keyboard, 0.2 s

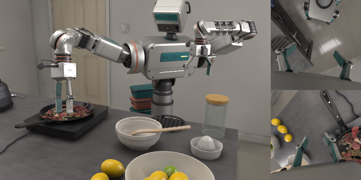R -275 373 942, 4 96 -29, -71 23 66, 68. L 352 339 1382, 0 100 0, 92 0 40, 144. Camera 1387, 1 29 96, 100 -2 0

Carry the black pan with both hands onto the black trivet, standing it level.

R> a35 w5 q7 j4
